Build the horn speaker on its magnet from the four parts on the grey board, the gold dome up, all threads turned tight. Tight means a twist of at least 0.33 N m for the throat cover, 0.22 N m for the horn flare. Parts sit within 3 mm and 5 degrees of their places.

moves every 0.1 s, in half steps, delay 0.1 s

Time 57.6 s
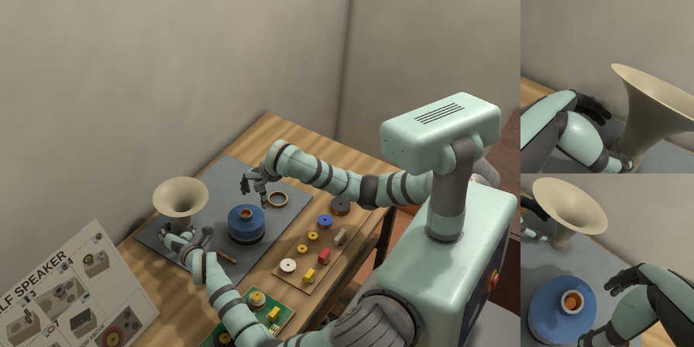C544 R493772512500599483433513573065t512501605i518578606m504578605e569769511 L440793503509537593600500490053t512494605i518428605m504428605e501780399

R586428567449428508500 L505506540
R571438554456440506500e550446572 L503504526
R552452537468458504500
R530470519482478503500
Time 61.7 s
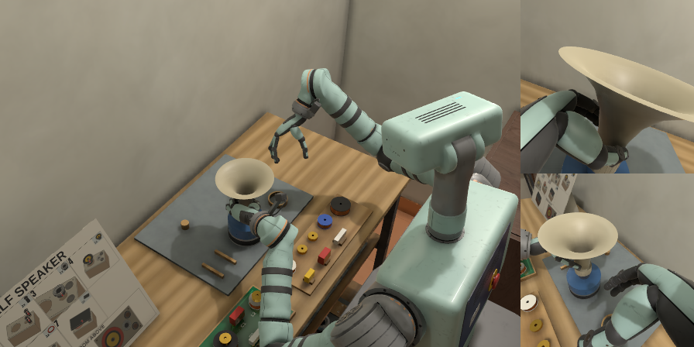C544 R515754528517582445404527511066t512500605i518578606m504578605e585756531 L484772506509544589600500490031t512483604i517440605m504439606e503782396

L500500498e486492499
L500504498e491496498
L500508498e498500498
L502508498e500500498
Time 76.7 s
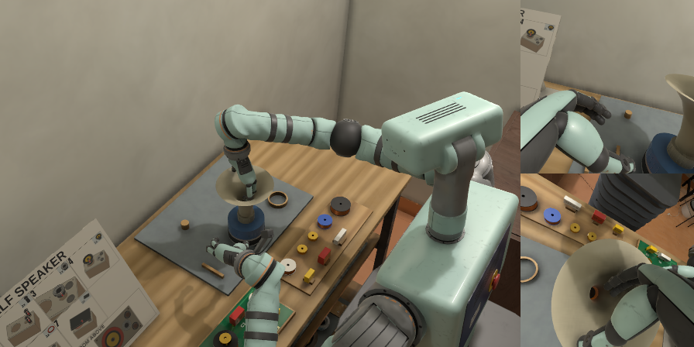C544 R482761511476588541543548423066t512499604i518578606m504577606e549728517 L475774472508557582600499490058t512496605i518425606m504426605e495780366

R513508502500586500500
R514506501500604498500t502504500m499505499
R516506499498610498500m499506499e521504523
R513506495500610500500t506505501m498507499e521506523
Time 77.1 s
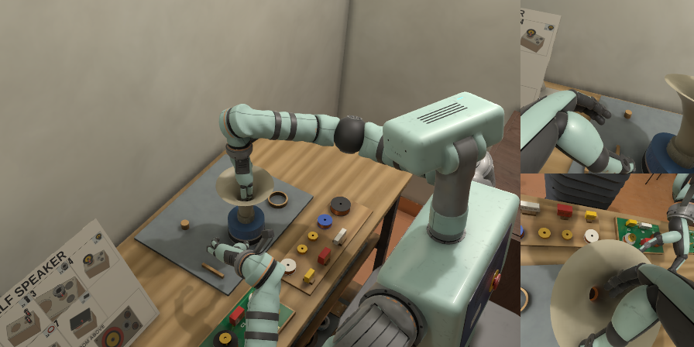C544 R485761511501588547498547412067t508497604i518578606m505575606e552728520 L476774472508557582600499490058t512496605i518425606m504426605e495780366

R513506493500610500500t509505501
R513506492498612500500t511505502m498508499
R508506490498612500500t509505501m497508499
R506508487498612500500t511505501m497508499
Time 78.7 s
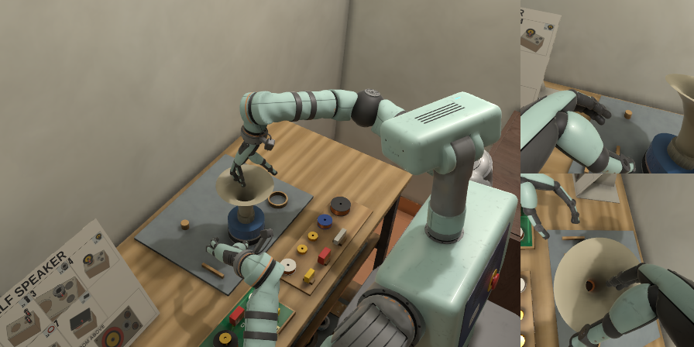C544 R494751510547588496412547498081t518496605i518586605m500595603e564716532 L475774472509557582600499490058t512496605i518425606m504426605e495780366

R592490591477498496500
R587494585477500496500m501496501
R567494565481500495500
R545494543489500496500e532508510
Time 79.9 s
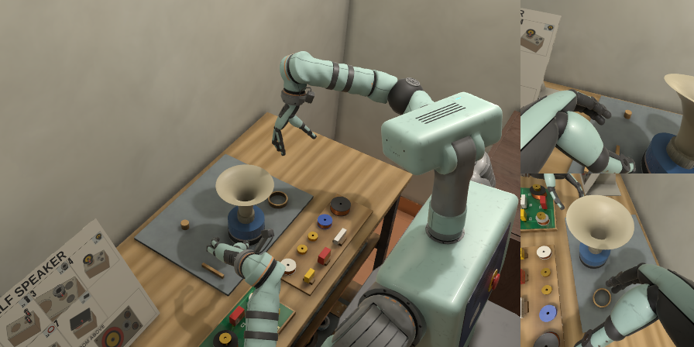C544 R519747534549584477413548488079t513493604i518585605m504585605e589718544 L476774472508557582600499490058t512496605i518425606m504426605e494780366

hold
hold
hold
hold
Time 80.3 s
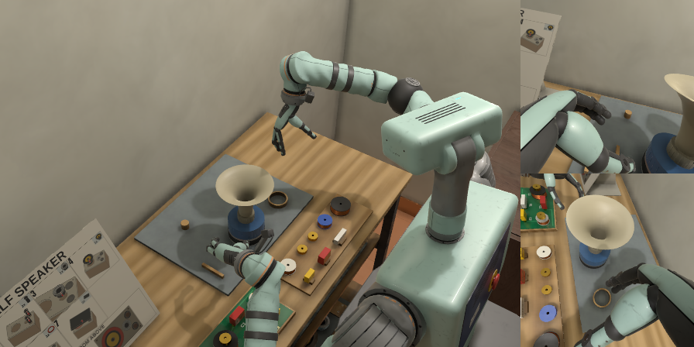C544 R519747534549584477413548488079t513493604i518585605m504585605e589718544 L475774472508557582600499490058t512496605i518425606m504426605e494780366

done
